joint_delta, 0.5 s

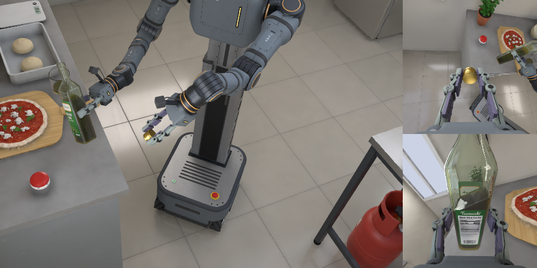R joints -15 21 113 -50 -28 -84, 570 -358 178, 95 -31 -5, -30 -84 -45, 61. L joints 68 -13 57 24 -98 157, 700 -26 361, 30 -55 -78, -72 -66 19, 31. Torso joints 846. Camera 1473 291 1337, -64 -15 -75, -33 94 10

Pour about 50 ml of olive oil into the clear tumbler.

R663337365579535087490 L498500504500498501469
